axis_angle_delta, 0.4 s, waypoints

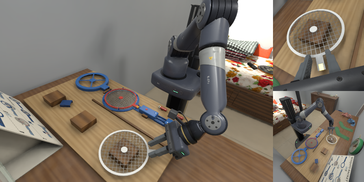R 566 201 69, 46 -58 -67, -78 -62 0, 34. Camera 854 336 528, -65 -51 -57, -65 76 6

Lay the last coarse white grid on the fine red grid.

position: 0.0 0.0 -0.6; rotation: 0.41 -0.66 0.63 0.1
